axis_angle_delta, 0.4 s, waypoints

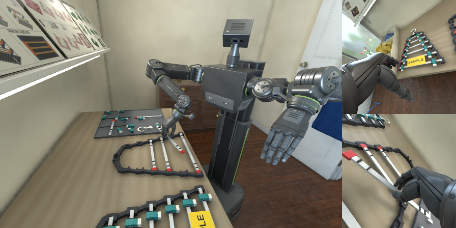R 439 -54 64, -1 0 -100, 98 -17 -1, 10, tips 12 28 104, 20 50 105, 6 51 105, -8 34 54, -18 33 49. L 438 400 269, 0 0 -100, -100 0 0, 81, tips 13 10 103, 18 -89 104, 3 -90 105, -11 -90 102, -24 -88 86. Base. Camera 874 490 523, -57 -70 -42, -78 62 4

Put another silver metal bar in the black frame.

right position: 0.2 7.4 -1.7; rotation: -0.01 -0.03 -1.00 16.5; gripper: 0.0; thumb: 0.0 0.3 -0.1; index: 0.0 -0.1 0.0; middle: 0.0 -0.1 -0.1; ring: 0.0 0.0 0.0; little: 0.0 0.0 0.0
left position: -0.1 0.1 0.0; rotation: -0.77 -0.64 -0.03 0.2
base: 0.0 0.0 0.0
